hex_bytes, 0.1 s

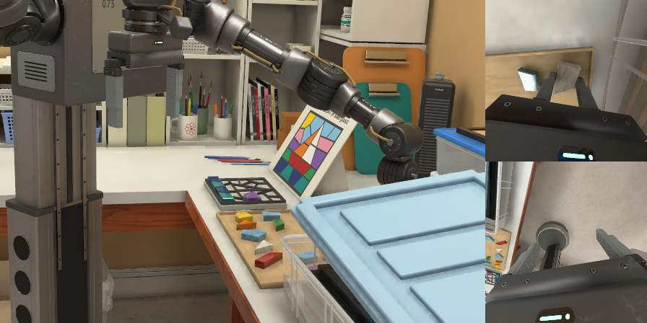R -134 206 1038, 0 100 0, -59 0 -81, 110. L 378 634 1585, 0 100 0, -6 0 -100, 40. Base. Camera 673, 1 25 97, 100 -5 0

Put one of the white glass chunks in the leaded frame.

8008008008008008000007CD7B277A8048027B9BA4800800800
